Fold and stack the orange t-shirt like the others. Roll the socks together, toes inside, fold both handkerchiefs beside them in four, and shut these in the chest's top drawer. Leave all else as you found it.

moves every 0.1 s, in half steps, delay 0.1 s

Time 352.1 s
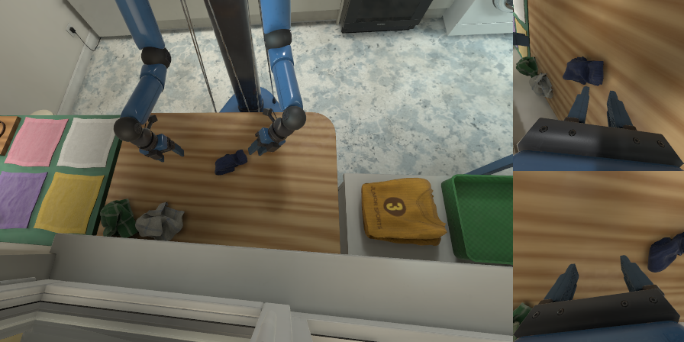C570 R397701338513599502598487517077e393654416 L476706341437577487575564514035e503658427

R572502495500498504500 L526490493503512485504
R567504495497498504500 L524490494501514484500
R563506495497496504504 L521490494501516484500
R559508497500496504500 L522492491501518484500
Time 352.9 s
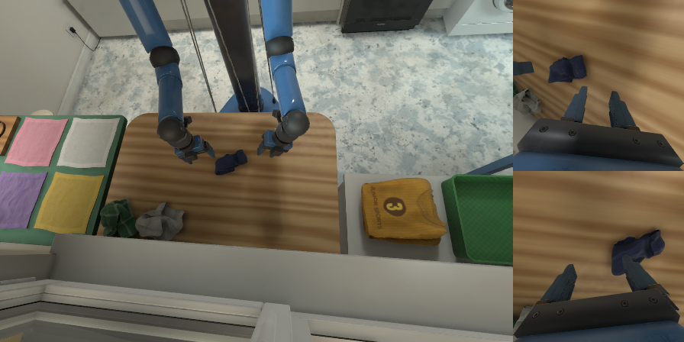C570 R426703336505600501598495521084e403652412 L487702337455589501589545496042e504656416

R548508498498498505500 L519494493499516485500
R544508498499496503500 L517494494500516487500
R538506499499498503500 L514494493501512488503
R531506500499498503500 L512496494500508491500
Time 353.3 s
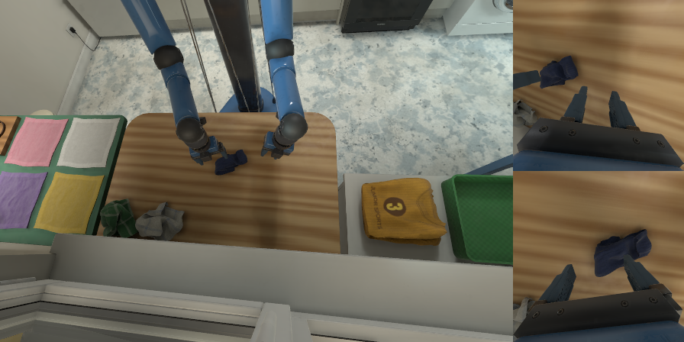C570 R437705335501600500597499523088e408650410 L491700335465594505592535484042e504655411

R524504499 L509496495500506496500
R513500500 L505498497
hold
hold
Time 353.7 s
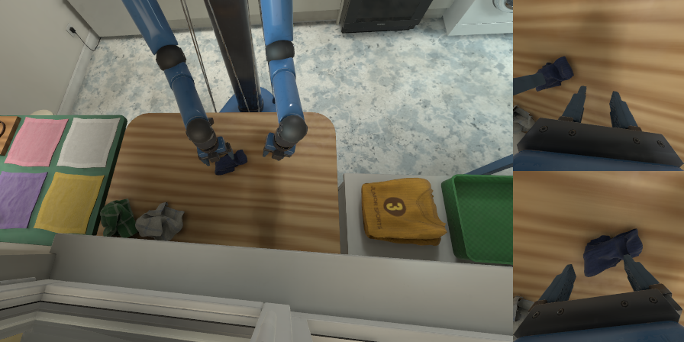C570 R442706335500600500597500524088e410649408 L493700334469595507593531480045e504654409

R500500500
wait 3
R501502502500500500497
R505504504501498497485
R510508506502496495500
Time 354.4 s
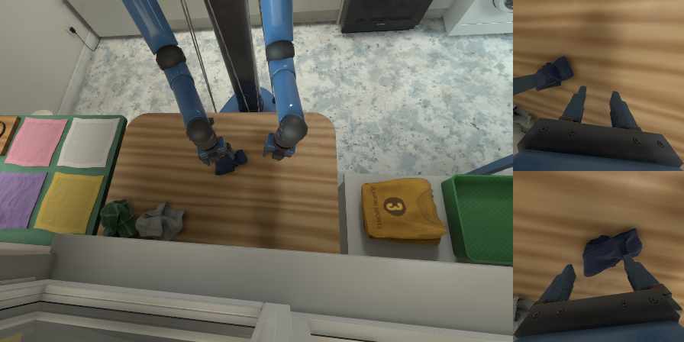C570 R442706335500600500597500524088e410649408 L493700334469595507593531480045e504654409

R513510507502496495477
R516514510502494495500
R519516511503494492479
R520516512503494489500
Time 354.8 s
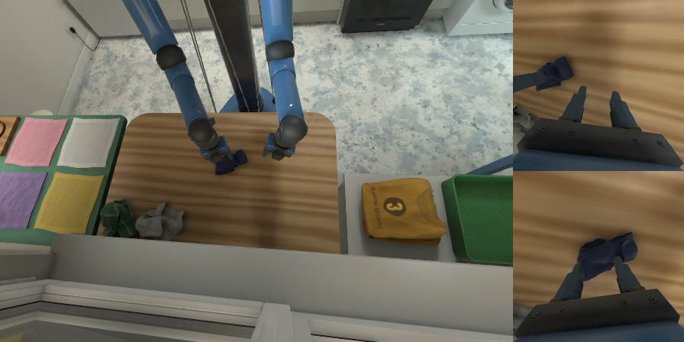C570 R445709336504600501596496527055e410649409 L493700334469595507593531480045e504654409

R520516512503492489482
R517516511503492492500
R515516508501494493500
R510516506
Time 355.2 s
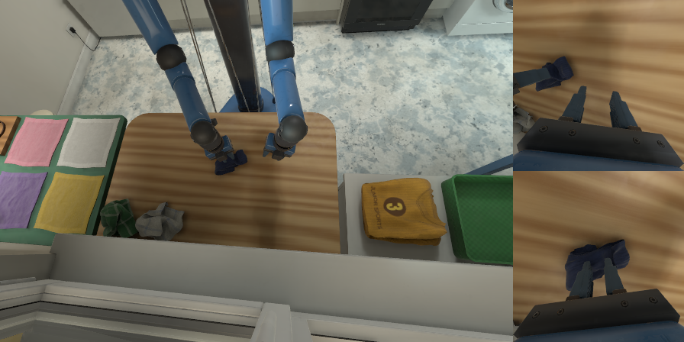C570 R449712339511599504594488532024e410650409 L493700334469595507593531480045e504654409

R504516503
R500516500
R497514499
R499514498
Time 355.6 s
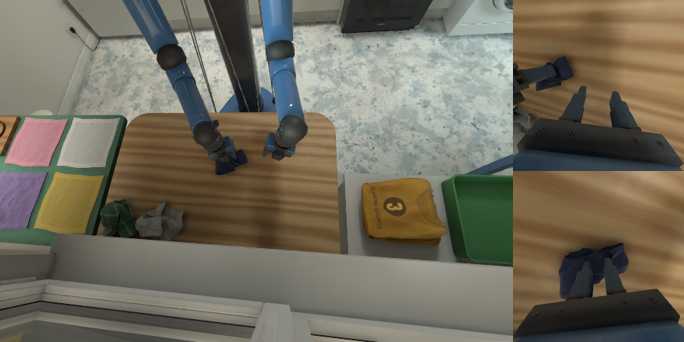C570 R451716340513599504593487533024e410650410 L493700334469595507593531480045e504654409

R500514500
R501512502
R499512503
R498512501502500499500
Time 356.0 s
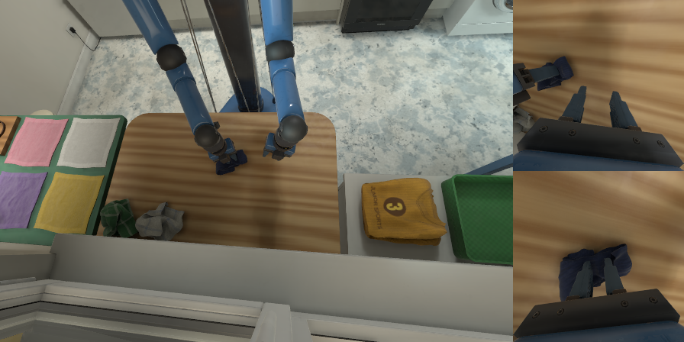C570 R451719339513599504593487533024e410650409 L493700334469595507593531480045e504654409

L500500500
R499512503
hold
hold
hold
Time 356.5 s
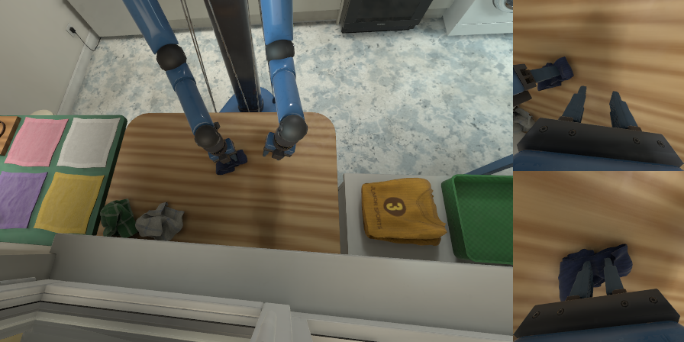C570 R451719339513599504593487533023e411649409 L493700334469595507593531480045e504654409

hold
R499510503500500500500
R499510503499500503500
R499512503498500505500
R499510503497500508500
R501510502497500513500
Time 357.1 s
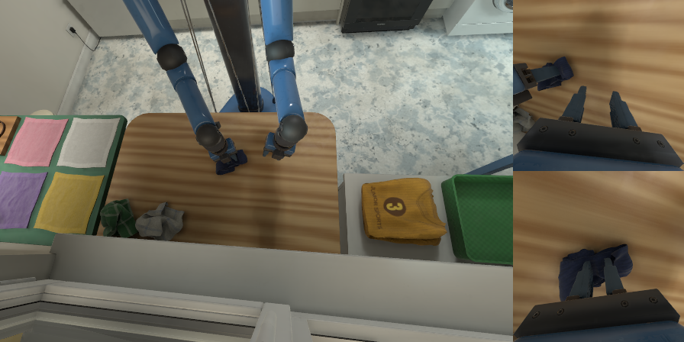C570 R451719339510599503594489533023e411650409 L493700334469595507593531480045e504654409

R501510502497500513503
R499510503496500513500
R501508502496500513507
R502508504498500510500
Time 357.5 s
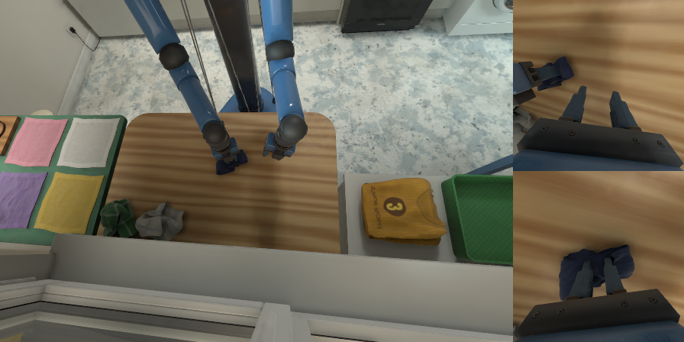C570 R451720339500600499594500533026e413649409 L493700334469595507593531480045e504654409

R502508504498500505507
R505508504499500503500
R505506504501500502507
R506506504
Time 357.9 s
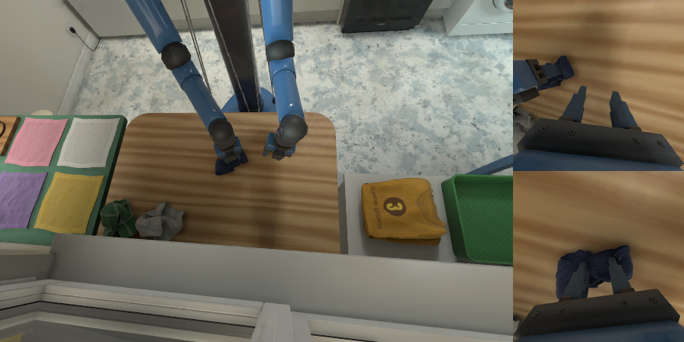C570 R452720340495600497594506533038e415649409 L493700334469595507593531480045e504654409

R506508504502500499507
R507506505
R505506506500500500507
R507506505
